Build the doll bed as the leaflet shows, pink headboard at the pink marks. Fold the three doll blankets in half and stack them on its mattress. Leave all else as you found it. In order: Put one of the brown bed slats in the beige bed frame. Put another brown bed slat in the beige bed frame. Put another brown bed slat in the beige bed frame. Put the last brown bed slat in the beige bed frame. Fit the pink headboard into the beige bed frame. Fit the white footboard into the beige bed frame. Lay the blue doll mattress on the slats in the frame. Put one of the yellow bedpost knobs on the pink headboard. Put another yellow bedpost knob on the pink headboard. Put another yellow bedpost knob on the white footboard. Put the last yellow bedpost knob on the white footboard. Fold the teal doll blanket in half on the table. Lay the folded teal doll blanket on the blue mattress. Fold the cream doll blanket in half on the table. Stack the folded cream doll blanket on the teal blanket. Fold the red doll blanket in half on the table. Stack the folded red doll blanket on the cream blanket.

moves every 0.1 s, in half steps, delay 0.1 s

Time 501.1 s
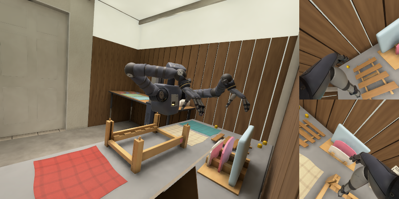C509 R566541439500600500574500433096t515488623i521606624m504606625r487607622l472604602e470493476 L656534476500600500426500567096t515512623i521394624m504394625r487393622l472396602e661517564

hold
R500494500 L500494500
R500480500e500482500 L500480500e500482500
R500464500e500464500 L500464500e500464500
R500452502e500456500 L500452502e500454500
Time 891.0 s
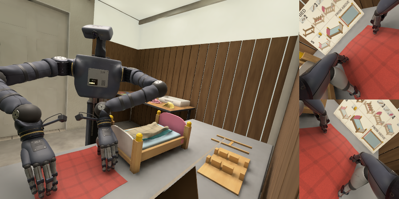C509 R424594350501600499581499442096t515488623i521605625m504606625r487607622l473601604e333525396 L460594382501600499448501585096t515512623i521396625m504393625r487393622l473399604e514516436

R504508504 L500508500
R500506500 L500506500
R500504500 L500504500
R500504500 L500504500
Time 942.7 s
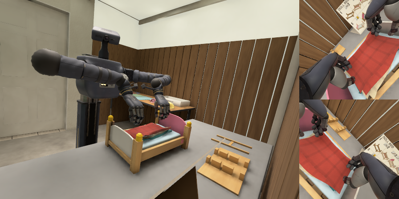C509 R488556416500600500583500445028t515525624i521568626m504568626r487569622l472571609e407499376 L522557448500600500456500590028t515475624i521432625m504432626r487431622l473429609e538501547

R504476498 L508474497
R504484498 L506482497
R504488500 L504490498
R502494500 L502496498
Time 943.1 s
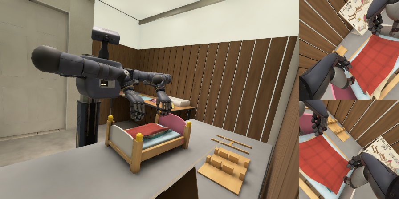C509 R489552416500600500583500445028t515525624i521568626m504568626r487569622l472571609e408497376 L523552448500600500456500590028t515475624i521432625m504432626r487431622l473429609e538500547

hold
hold
R502504498
R504508496
R505512491
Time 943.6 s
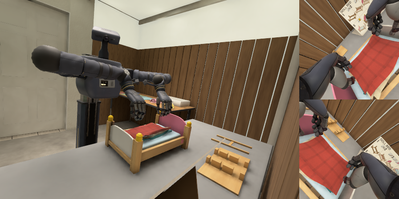C509 R489553415500600500583500445028t515525624i521568626m504568626r487569622l472571609e408497376 L523552448500600500456500590028t515475624i521432625m504432626r487431622l473429609e538500547

R505514489e500500500
R507518487
R510522485
R510526483
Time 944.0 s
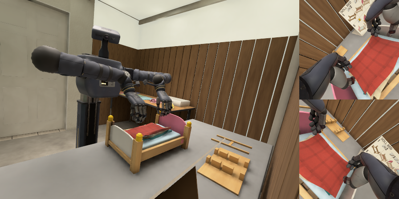C509 R491556413500600500583500445028t515525624i521568626m504568626r487569622l472571609e407499376 L523552448500600500456500590028t515475624i521432625m504432626r487431622l473429609e538499547

R510524481
R510524483
R510524485
R509526487
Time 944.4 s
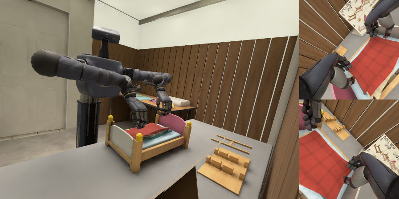C509 R493562409500600500583500445028t515525624i521568626m504568626r487569622l472571609e407502375 L523552448500600500456500590028t515475624i521432625m504432626r487431622l473429609e538499547

R507528489
R507526489
R509524491
R507520493
